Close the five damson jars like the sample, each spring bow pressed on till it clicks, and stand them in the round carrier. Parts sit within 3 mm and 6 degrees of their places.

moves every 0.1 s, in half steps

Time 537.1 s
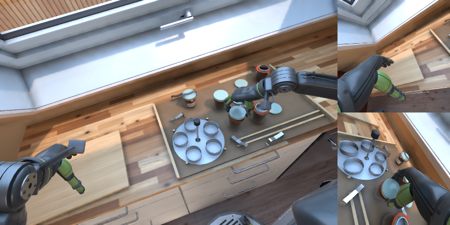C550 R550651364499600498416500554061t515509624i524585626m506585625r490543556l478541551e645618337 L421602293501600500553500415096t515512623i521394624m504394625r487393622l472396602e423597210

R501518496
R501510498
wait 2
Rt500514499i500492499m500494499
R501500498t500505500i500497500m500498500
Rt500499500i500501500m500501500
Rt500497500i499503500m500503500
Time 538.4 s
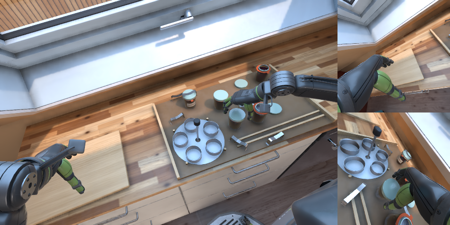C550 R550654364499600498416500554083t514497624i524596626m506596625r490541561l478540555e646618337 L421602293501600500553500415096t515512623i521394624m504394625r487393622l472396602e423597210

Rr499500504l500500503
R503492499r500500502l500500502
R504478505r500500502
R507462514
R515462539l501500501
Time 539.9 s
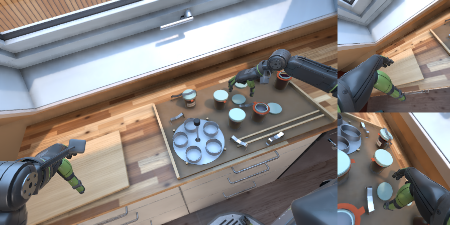C550 R564661402500600499416500554083t514498624i524596625m506596625r490540566l479539560e641621340 L421602293501600500553500415096t515512623i521394624m504394625r487393622l472396602e423597210

R503544499
R501522496501500498500
hold
R499498497
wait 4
R499496497
hold
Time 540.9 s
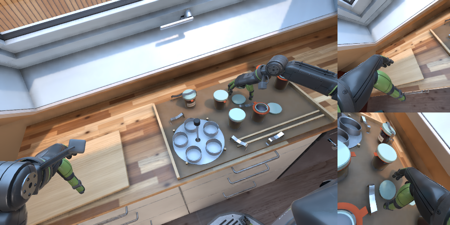C550 R564666401500600500416500554083t514498624i524596625m506596625r490540566l479539560e641622339 L421602293501600500553500415096t515512623i521394624m504394625r487393622l472396602e423597210

hold
hold
R498510499
R498522499
R498524499
R498518499
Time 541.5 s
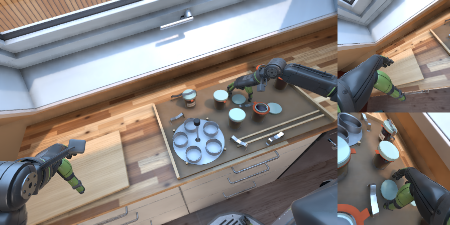C550 R564669402500600500416500554083t514498624i524596625m506596625r490540566l479539560e641624339 L421602293501600500553500415096t515512623i521394624m504394625r487393622l472396602e423597210

R499518497
R501516498
R501508498
hold
hold
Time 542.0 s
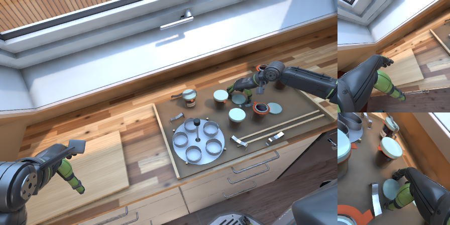C550 R564673402500600500416500554082t514498624i524596625m506595625r490540566l479539560e641625339 L421602293501600500553500415096t515512623i521394624m504394625r487393622l472396602e423597210

hold
Rt501512500i500489500m500488500
Rm500487500
Rt500511500i500489500
Rt500504500i500499500m500499500
Rt500510500i499497500m500498500r500501498l500501498
Rt501517499i499494500m500495499r500500497l501500497
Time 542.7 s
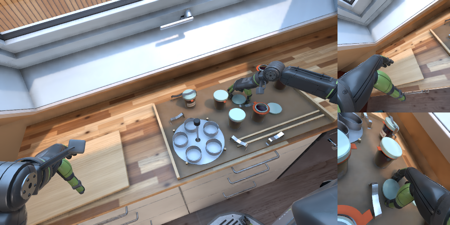C550 R564672402500600500416500554064t515507624i524586625m506586625r490540565l478539559e641625339 L421602293501600500553500415096t515512623i521394624m504394625r487393622l472396602e423597210

R501496498t501518499i499493500m500493499l501501497
R501488498t501518499i499490500m500490499r500500497l501501497
R501472498i499489500m500489499r500500497
R502452497l500500498
R505432489499498502500t501518498r500500497l500500498
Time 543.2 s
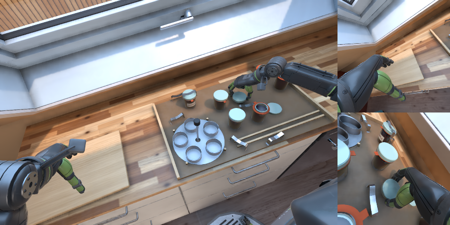C550 R564666401500600499416501554061t515508625i523585626m506584625r490540561l479540555e641623340 L421602293501600500553500415096t515512623i521394624m504394625r487393622l472396602e423597210

R511414476
R521410457500500500500i500491499m500491498r500501497l500501498
R532424433
R539446418
R543466413m500492499r499501498l500501498
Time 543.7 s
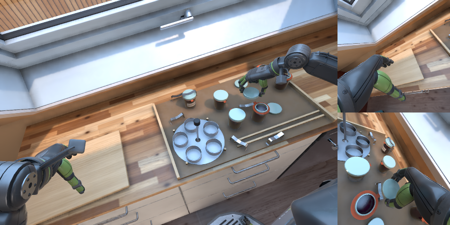C550 R571647386500600500416500554061t515508624i524584625m506584625r491541558l479541553e651615332 L421602293501600500553500415096t515512623i521394624m504394625r487393622l472396602e423597210

R537484422
R528494439
R516498465r500502499
R507500486
hold
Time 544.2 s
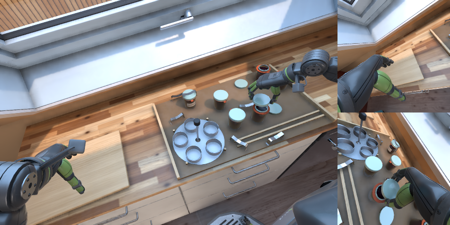C550 R577646375500600499416501554061t515508624i524585625m506584625r490543556l478542551e660607322 L421602293501600500553500415096t515512623i521394624m504394625r487393622l472396602e423597210

hold
hold
R504510483504500501500
R504522472508500498500
R503522473508500498500
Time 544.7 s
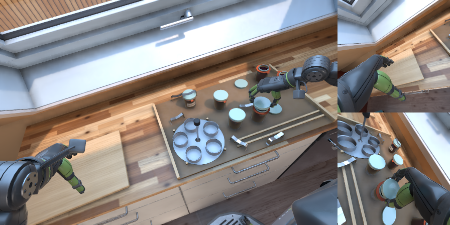C550 R577650372501600503416499554061t515508624i524585625m506584625r490543556l478542551e661606319 L421602293501600500553500415096t515512623i521394624m504394625r487393622l472396602e423597210

R501518484
R502518494
R501518498
R501510498
hold
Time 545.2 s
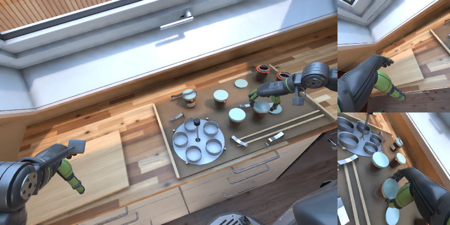C550 R577653371501600504416499554061t515508624i524584625m506584625r490543556l478542551e662604317 L421602293501600500553500415096t515512623i521394624m504394625r487393622l472396602e423597210

hold
hold
Rt500514499i499494500m500493499
R501500498502500501500t500505500i500498500m500498500
Rt500499500i500501500m500501500
R501502498t500497500i500503500m500503500
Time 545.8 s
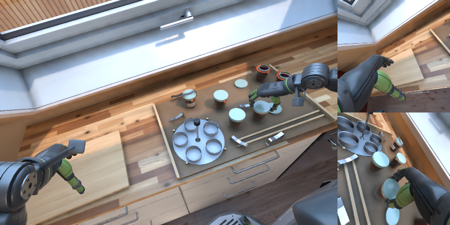C550 R577654371501600504416498554063t515507624i524585625m506585625r490543556l478542551e662604317 L421602293501600500553500415096t515512623i521394624m504394625r487393622l472396602e423597210

Rt500495500i500505500m500505500
Rt500490500i500511500m500511500r500498504l500498504
Rt500492500i500508500m500509500l500499503
Rt500496500m500505500r500498507l501498506
Rr500500504l500500503
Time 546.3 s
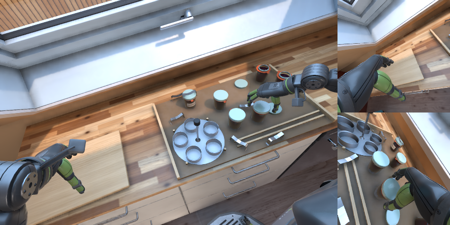C550 R577654371501600504416498554083t515497624i524595625m506596625r490541560l478540554e663604317 L421602293501600500553500415096t515512623i521394624m504394625r487393622l472396602e423597210

R501496498r500500503l500500503
R501492498r500500502l500500502
R506478502r500500502
R514464504r500500502
R533462515498500499500r500500502l500500501
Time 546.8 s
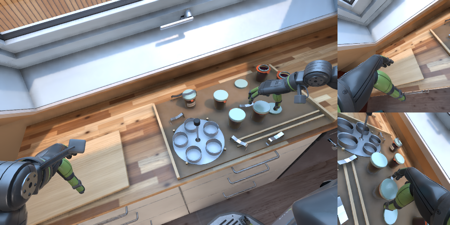C550 R579650371501600504416498554082t515498624i524595625m506595625r490541564l478540558e663604316 L421602293501600500553500415096t515512623i521394624m504394625r487393622l472396602e423597210

R549470523497500501500
R549482520497500501500r500499501e509494482
R539492516497500501500
R537500517l501499501
R541506518498500499500
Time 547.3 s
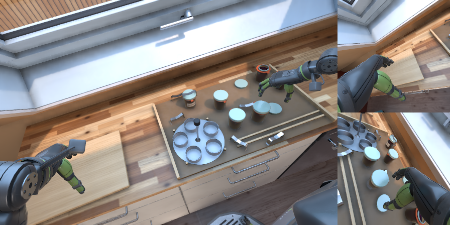C550 R590647377500600502416499554082t515498624i524595625m506595625r490540566l478540559e665602312 L421602293501600500553500415096t515512623i521394624m504394625r487393622l472396602e423597210

R544522520496500499500
R546542521
R533562515
R520572506
R507562500
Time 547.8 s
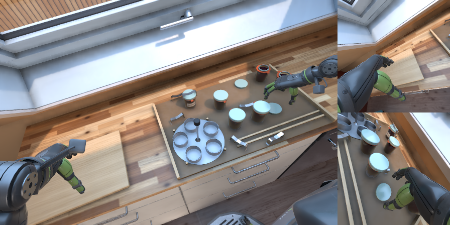C550 R599659381500600499416500554082t515498624i524595625m506595625r490540566l479539560e665601311 L421602293501600500553500415096t515512623i521394624m504394625r487393622l472396602e423597210

R501544498
R498522499
hold
R499496497500500500500
hold
R499498497
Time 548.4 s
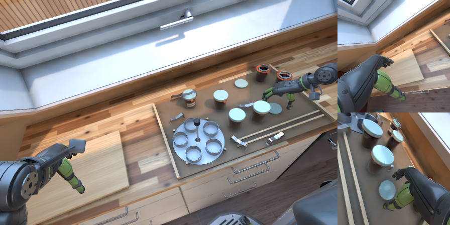C550 R599666382500600499416500554082t515498624i524595625m506595625r490540566l479539560e665601312 L421602293501600500553500415096t515512623i521394624m504394625r487393622l472396602e423597210

R499510497
R498520496498500499500
R498522496
R499518497
R499516497
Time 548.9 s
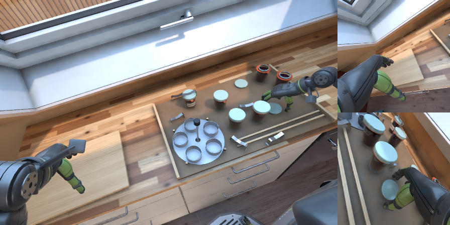C550 R599670381500600498416501554082t515498624i524595625m506595625r490540566l479539560e664602313 L421602293501600500553500415096t515512623i521394624m504394625r487393622l472396602e423597210

R499514497
R499508497
hold
hold
Rt500513500i499488500m500488500
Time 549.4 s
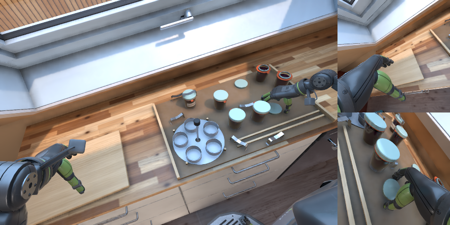C550 R599672381500600499416501554082t515498624i524595625m506595625r490540566l479539560e664603314 L421602293501600500553500415096t515512623i521394624m504394625r487393622l472396602e423597210

hold
Rt500512500i500488500m500488500
Rt500501500i500501500m500500499
Rt500507500i500498500m500499500r500501498l500501498
Rt501515499i499495500m500496499r500500497l501500497
R501494498t501516499i499492500m500494500
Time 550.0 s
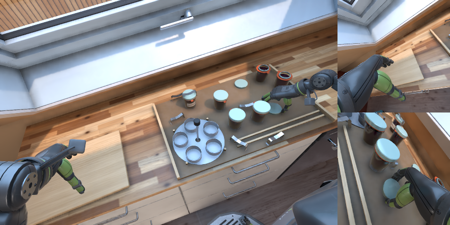C550 R599672381500600499416501554062t515510624i524587625m506588625r490540564l479539558e664603314 L421602293501600500553500415096t515512623i521394624m504394625r487393622l472396602e423597210

R501486498t501517498i499488499m500490499r500500497l501500497
R500468500m500489499r500500497
R500450500t501517499l500500498
R505432511m500491499r500500497l500500498
R516416527t501519498i499490500m500492499l500500498
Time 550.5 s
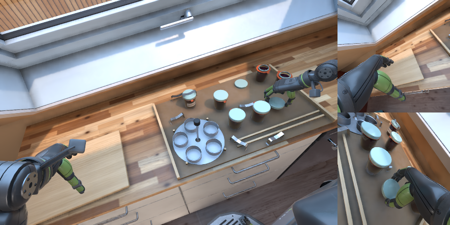C550 R600661383501600499416501554061t515509624i524585625m506585625r491540560l479539554e665602313 L421602293501600500553500415096t515512623i521394624m504394625r487393622l472396602e423597210

R526416551
R536430572499500502500r500501498l500501498
R543450588
R547468596
R547482593r499501498l500501499
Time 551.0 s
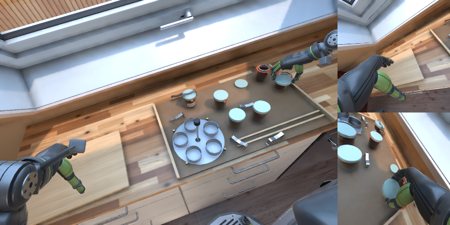C550 R611647405499600498416501553061t515509624i524585625m506585625r491541558l479540552e658609324 L421602293501600500553500415096t515512623i521394624m504394625r487393622l472396602e423597210

R546490590
R540496577e437516564
R530498556
R517496533r500502499l500501499
R507498512
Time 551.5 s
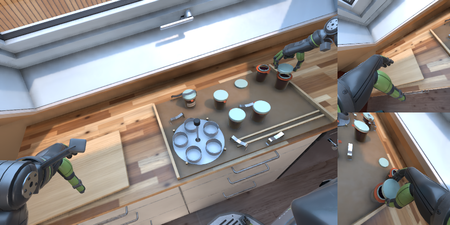C550 R618646421499600498415500553061t515509624i524585625m506586625r490542556l478542551e644613339 L421602293501600500553500415096t515512623i521394624m504394625r487393622l472396602e423597210

hold
R501496496501502498500
R499496497
hold
R500504493503500499500
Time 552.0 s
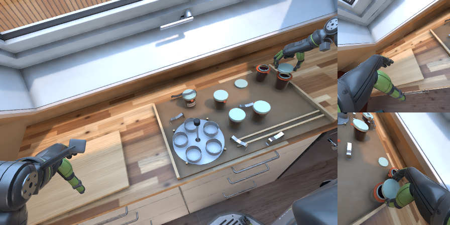C550 R619646421500600499416501554061t515509624i524585625m506586625r490543556l478542550e643613339 L421602293501600500553500415096t515512623i521394624m504394625r487393622l472396602e423597210

R502514479504500501500
R503520473504500501500
R502518479504500501500
R500514488
R501514496
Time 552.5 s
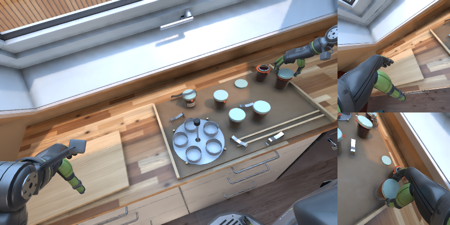C550 R619652417500600502416499554061t515509624i524585625m506585625r490543556l478542550e650614333 L421601293501600500553500415096t515512623i521394624m504394625r487393622l472396602e423597210

R498512499
hold
hold
hold
R499500497t501509500i499495500m500496500
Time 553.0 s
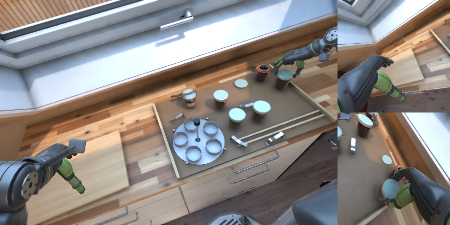C550 R619653417500600502416499554061t515509624i524585625m506585625r490543556l478542550e650614333 L421602293501600500553500415096t515512623i521394624m504394625r487393622l472396602e423597210

Rt500499500i500499500m500499500
Rt500498500i500502500m500502500
R501500498t500496500i500504500m500504500
Rt500490500i500511500m500511500r500499502l500499501
Rm500509500r500496503l501498505
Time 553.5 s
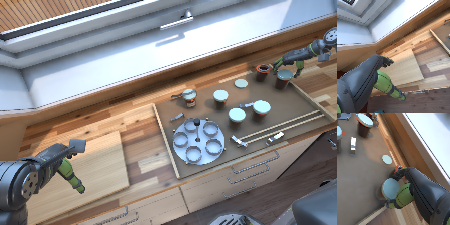C550 R619654417500600502416499554077t515501624i524593626m506593626r490542556l478542551e650614333 L421602293501600500553500415096t515512623i521394624m504394625r487393622l472396602e423597210

Rt500494500i500505500m500505500r500499505l500498504
Rr500499504l501498506
Rr500500507l500500503
R499494497l500500503
R498484496l500500502
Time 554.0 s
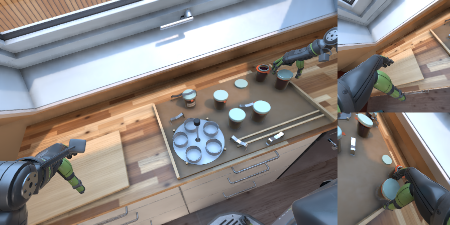C550 R619653417500600502416499554083t515498624i524596626m506596626r490540565l478540558e650614333 L421602293501600500553500415096t515512623i521394624m504394625r487393622l472396602e423597210

R497466498l501499502
R487458501l501500501
R468464505500502500500l501500501
R445478511500506500500
R423490519500508500500
